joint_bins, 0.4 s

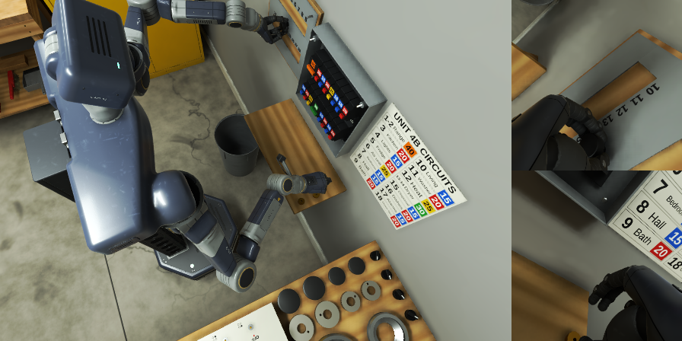R joints 65 37 -97 97 -7 -56 59, 547 -219 953, 28 -5 -96, 94 -18 29, 39, tips 15 20 124, 24 74 126, 6 74 125, -10 40 67, -22 39 59. L joints 60 88 -91 86 58 -42 -142, 683 344 1201, 100 -2 0, 0 0 100, 11, tips 15 -35 122, 23 -60 124, 4 -62 124, -10 -42 57, -20 -38 54. Torso joints 717. Base. Camera 141 -443 1989, 20 34 -92, 90 -44 3

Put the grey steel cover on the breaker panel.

120 137 136 110 157 129 118 105 128 128 128 128 128 128 128 128 128 128 128 128 128 128 128 129 130 129 130 130 127 128 0 128 128 128 128 128 128 128 128 128 128 128 128 128 128 128 128 128 128 128
